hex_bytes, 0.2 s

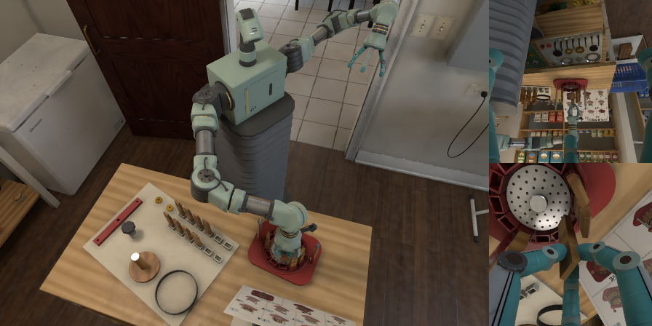R 103 1109 406, -2 100 -8, -19 -8 -98, 12, tips 0 -13 146, 12 8 146, -11 8 146. L 491 916 1146, -28 82 -51, 95 29 -6, 142, tips 0 82 147, 71 -41 147, -71 -41 147. Base. Camera 1279, -3 81 58, 100 4 0

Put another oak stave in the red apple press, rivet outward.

80085482E7B981F81DFFF800800800800800800800800800800800800800800800000800800800800800800800800800800800800
